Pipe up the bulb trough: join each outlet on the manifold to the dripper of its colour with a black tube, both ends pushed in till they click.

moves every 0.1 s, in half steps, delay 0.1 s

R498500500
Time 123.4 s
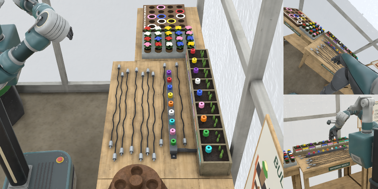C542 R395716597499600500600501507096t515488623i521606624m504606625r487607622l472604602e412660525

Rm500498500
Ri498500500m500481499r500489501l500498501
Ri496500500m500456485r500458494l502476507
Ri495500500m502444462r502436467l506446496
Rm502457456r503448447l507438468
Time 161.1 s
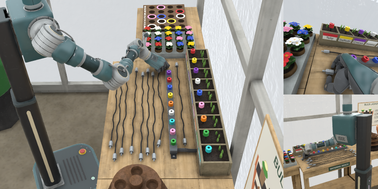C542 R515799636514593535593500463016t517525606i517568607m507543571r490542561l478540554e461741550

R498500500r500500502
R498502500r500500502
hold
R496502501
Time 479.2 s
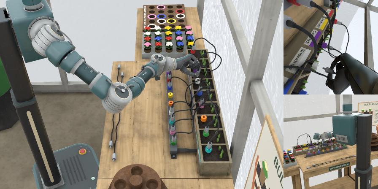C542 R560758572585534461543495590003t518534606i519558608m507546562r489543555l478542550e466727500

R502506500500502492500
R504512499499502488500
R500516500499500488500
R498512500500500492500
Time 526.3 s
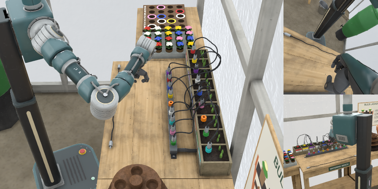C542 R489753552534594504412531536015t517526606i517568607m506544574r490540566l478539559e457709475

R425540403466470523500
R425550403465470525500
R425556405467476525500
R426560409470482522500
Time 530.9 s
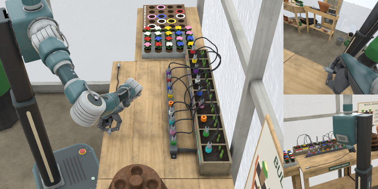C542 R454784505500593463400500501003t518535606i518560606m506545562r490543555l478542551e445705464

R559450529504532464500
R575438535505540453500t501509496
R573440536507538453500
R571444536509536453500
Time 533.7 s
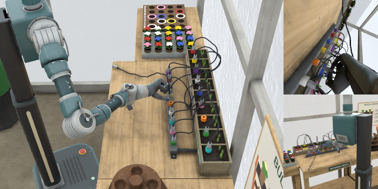C542 R526774551593530478523501597002t519535606i518560606m506545562r490543556l478542551e432734474

Rt500509495m500500501
hold
hold
hold
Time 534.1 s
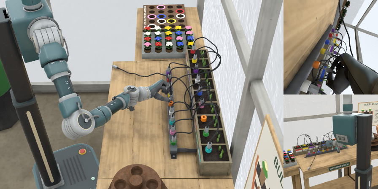C542 R527776552593534482520495598003t518535606i518560606m506545562r490544555l478542551e431735474

hold
R499496502
Rr500499501
hold
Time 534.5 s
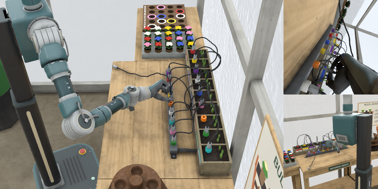C542 R527776552593533482520495598003t518535606i518560606m506546563r490544555l478542551e431735474

hold
hold
R497506503
R495514503
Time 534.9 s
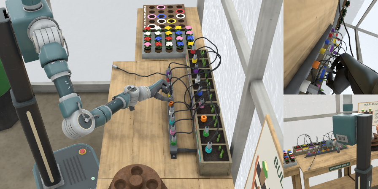C542 R527775552593533482520495598003t518535606i518560606m506546563r490543556l478542551e431735474

R495516503e499506504
R497512503e501504504
R499508502e499506504
R498508500e495508503
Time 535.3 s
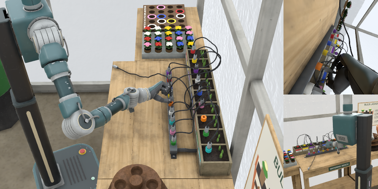C542 R527779553593533482520495598003t518535606i518560606m506546563r490543556l478542551e431736475

R498506500e495506503
R498506500
R498508500
R498510500
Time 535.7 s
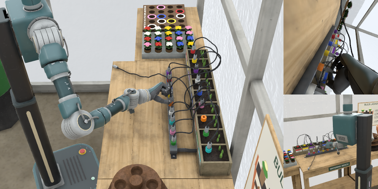C542 R527780553593533482520495598003t517535606i518560606m506546563r490543556l478542551e430737476

Rt502511495i502490496
Rt502513494i502488495
R498506500t503515492i503487493
Rt503516491i503485492
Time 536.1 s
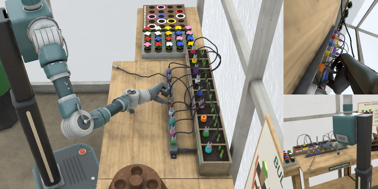C542 R527781553593533483520495598002t516535606i518560607m506546563r490543556l478542551e429738477

Rt504518489i503483490
hold
hold
R497502503498500511500t504516490i503484491
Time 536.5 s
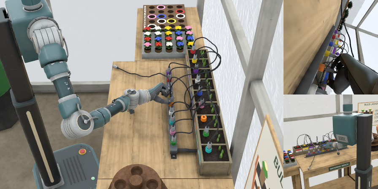C542 R527781553593533482520495598001t516536605i518560607m506546563r490543556l478542551e429738477

R495504503496500526500
R494504501496498536500t504515491i503485492
R492506500501498539500t504515492
R492506500506498540500
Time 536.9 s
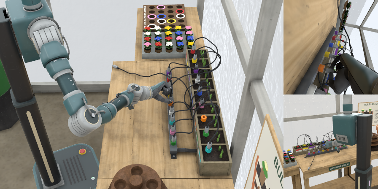C542 R527781553585549482520500598001t515536606i519560607m506546563r490543556l478542551e438730474

R490504500508498539500i503485492
R488506501508500539500
R488506501507500537500
R486508501505500528500
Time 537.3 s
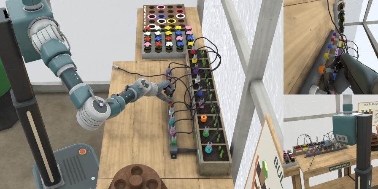C542 R526782553572568485520500598002t514536606i519561608m506546563r490543556l478542551e447718472

R490512500503500514500
R490514500
R489518498
R489518498
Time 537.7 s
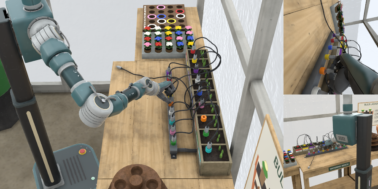C542 R525783553564576487521500598002t515536606i519561608m506546563r490543556l478542551e450714472

hold
hold
hold
R489516498500500502500
R489520498502500501500
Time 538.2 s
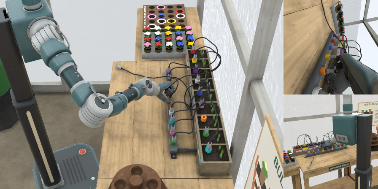C542 R525784553564576487520500598002t514536606i519561608m506545563r490543556l478542551e450714472

R489524498504500501500
R489526497
R489528497503500503500
R493528496503500503500
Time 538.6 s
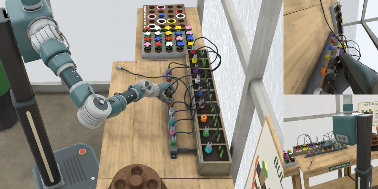C542 R525784553565575489520497598002t514536606i519561608m506546563r490543556l478542551e449716471

R495530495504500501500
R495532495
hold
R495532495499502504500
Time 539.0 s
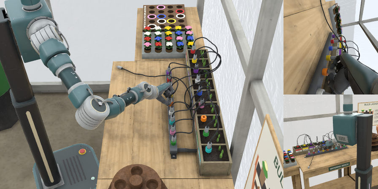C542 R524785553566575493519493598003t514536606i519561608m506546562r490543556l478542551e447717471

hold
hold
R497532495
R499534494
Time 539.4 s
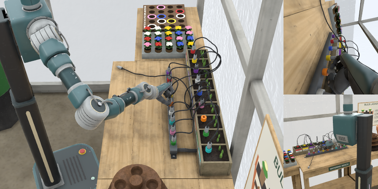C542 R524785553566575493520492598003t514536606i519561608m506546562r490543556l478542551e447717471

R499536494
hold
R495526495
hold
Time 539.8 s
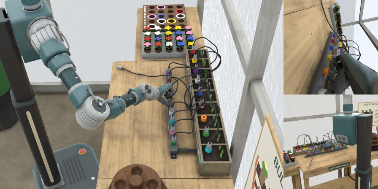C542 R525787553565576493520492598002t514536606i519561608m506546563r490543556l478542551e447718471

hold
R496512499
R496502501
R496496501
R496492501
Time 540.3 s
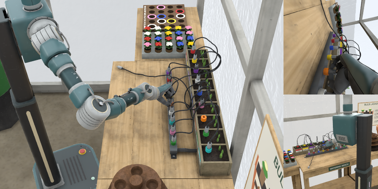C542 R525787553564576492520493598002t514536606i519561608m506546563r490543556l478542551e448717471

hold
hold
hold
R498494500
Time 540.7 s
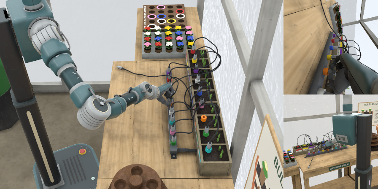C542 R525786553564576492520494598002t515536607i519561609m506546563r490543556l478542551e448716471

hold
R496494501
hold
R496494501
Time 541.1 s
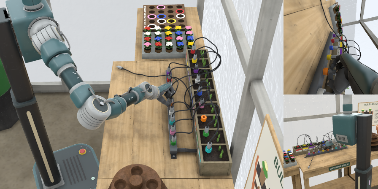C542 R525786553564576492520494598002t516536607i519561609m506546563r490543556l478542551e448716471

hold
hold
Rt503514491i501486491m500499501l500500501
Rt502505497i500494495m500499505r500498504l500500503
Rt502495499i500503498m500498508r500497508l501498506
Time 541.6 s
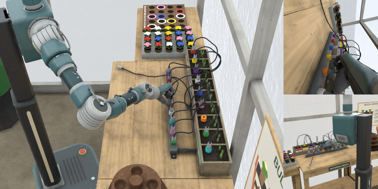C542 R525786553564576492520494598002t516535607i518561609m506545563r490543556l478542551e448716471

Rt500491501i499507499m500500506r500499506l501497507
Rt500489501i499508500m500500506r500499505l501498505
Rt500493501i499505501m500501503r500500504l500499503
Rt500498499m500499504r500500504l500500502
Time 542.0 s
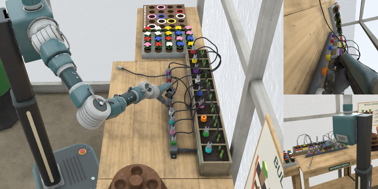C542 R525785553564576492520493598012t517528607i517566607m506544571r490541563l479539558e448716471

Rr500500505
R494496501
R488488503
R483482504r499501501
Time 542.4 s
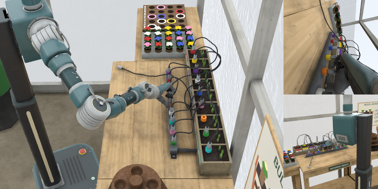C542 R525785553564576492520493598015t517526606i517568608m506543574r490540567l479539560e448716471

R480478503
R470472503r500500498
R452460506
R434452508
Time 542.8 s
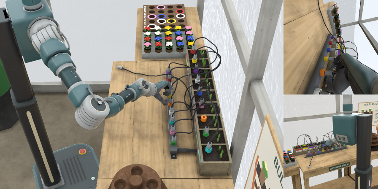C542 R522782553564576492521493598015t517526606i517568608m506543574r490540569l479539560e446713469

R428446509r500500499
R442458508r500500499
R470478505
hold
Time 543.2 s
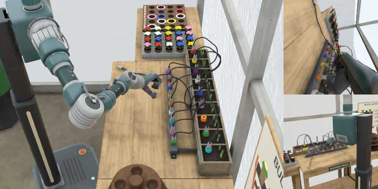C542 R509772555564576492520493598015t517526606i517568608m506543574r490540567l479539560e443707464

hold
hold
R483462531506504515500
R466426564510508531500
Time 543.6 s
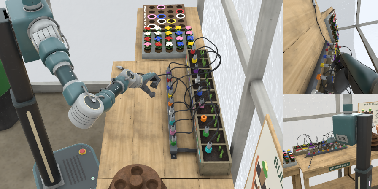C542 R507770555564576492521493598015t517526606i517568608m506543574r490540566l479539560e443706464

R456412583511508536500
R453424584511508538500
R450442589511508538500
R447462593511508538500
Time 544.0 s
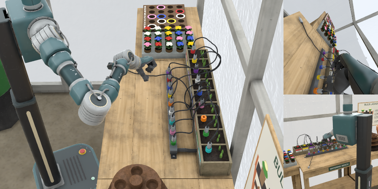C542 R500757568547588494527492596015t517526606i517568608m506543574r490540566l479539560e451709470

R446484600513508538500e549554583
R445500604513508538500
R444514606511510538500
R444524606511510538500
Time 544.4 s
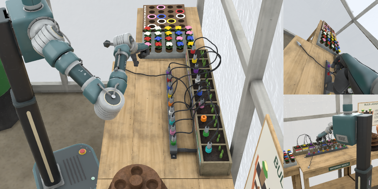C542 R488751591517599502537492593015t517526606i517568608m506543574r490540566l479539560e461721487

R447540602513510538500
R451552594513508538500
R455566585513508538500
R459574578513510536500
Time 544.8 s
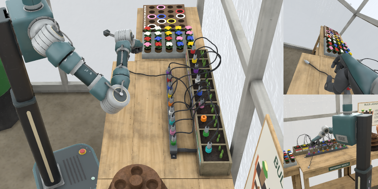C542 R476759612489599510545496589015t517526606i517568608m506543574r490540566l479539560e463734507

R463580569509508529500
R469582557507506521500
R475580547
R480574536
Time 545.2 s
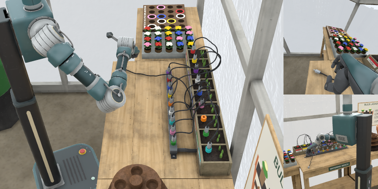C542 R467775627469593518550500587015t517526606i517568608m506543574r490540566l479539560e457745517

R489546521
hold
hold
hold
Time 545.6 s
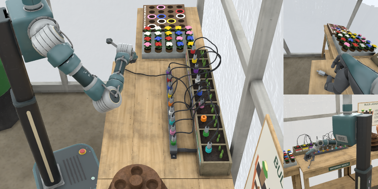C542 R465786632468593518551500586015t517526606i517568608m506543574r490540566l479539560e453749521

R488518509
R478536518
R474544521
R478542518
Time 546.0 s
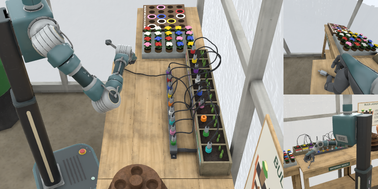C542 R463789634468593519550500586015t517526606i517568608m506543574r490540566l479539560e452750523

R486538510
R493532504
R498526500
R498522500
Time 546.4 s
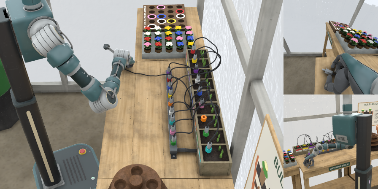C542 R460797636468593518550500586015t517526606i517568608m506543574r490540566l479539560e448753525

R498512500
R498504500
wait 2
Rt500505500i501495500
hold
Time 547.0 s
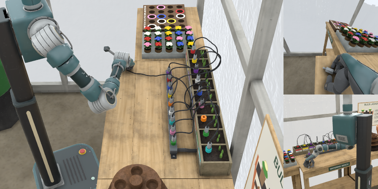C542 R460800636468593519550500586014t517526606i517568608m506543574r490540566l479539560e448753525

R498504500500498500500
R498502500i500495500
hold
Rt499502501i500495500
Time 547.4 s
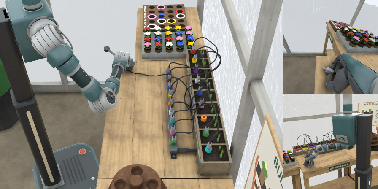C542 R460800636468593519550500587007t518530606i518562608m506543574r490540566l479539560e448753525

R498502500500498500500t500503500i501495500
R498500500t500502500i501498499
R500490500t501509496i502492495m500500498r500500498l500500498
R500476498t502516491i503486490m500500497r500500497l501500497
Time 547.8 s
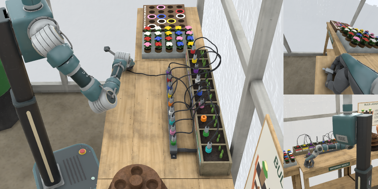C542 R460800636468593518549500587005t518531606i518559608m506543574r490540566l479539560e448753525

R507456494t501513493i502488493m500500497
R514444490t501510496i501491497m500500497r500500497l501501497
R519438487t500507497i501492497m500500497r500500497
R518442487m500500497l500500498
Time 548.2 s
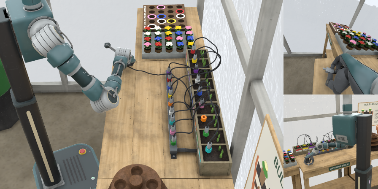C542 R462792635468593519549500587002t518534605i519558607m506543571r490540563l479539557e451751524

R511462493t501508496m500500497r500500497l500500498e523480494
Re514488499
Rm500500497r500501497l500501498
hold
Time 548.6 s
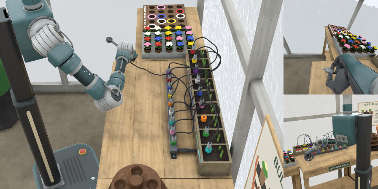C542 R465784633468593518549500587002t518533606i518558607m507543567r490540560l479540554e455747522

Rm500500497r500501498l500501498
hold
R498500500
Rm500501499r499501499l500501499
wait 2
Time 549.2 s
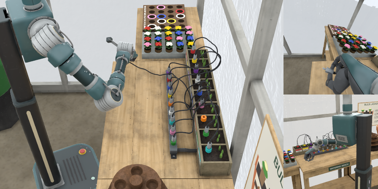C542 R465784633468593518549500587002t518533606i518558607m507544564r490541557l478542551e455747522

R507462461488494495500m500501499r500502499
R516424422479490489500
R523402402475488483500t501509495i502491496
R521406400475488483500t501511494i502489495
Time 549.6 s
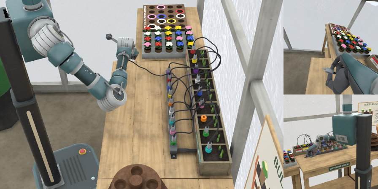C542 R467774623472596509545505589003t518533606i518558607m507545563r490543556l478542551e459743518

R521406402475486483500t502513492i503488493
R520406405475486483500t502515491i503486492
R522406406475486483500t502517490i501484490
R529406408477488483500t503518489i498483489
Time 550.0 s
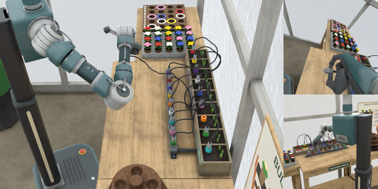C542 R473755602484598491538515591002t517535605i521558607m507545562r490543556l478542551e467729507

R539410416479488482500
R549416424479486482500i503483490
R558428426479486480500t504517490
R562442425481488480500
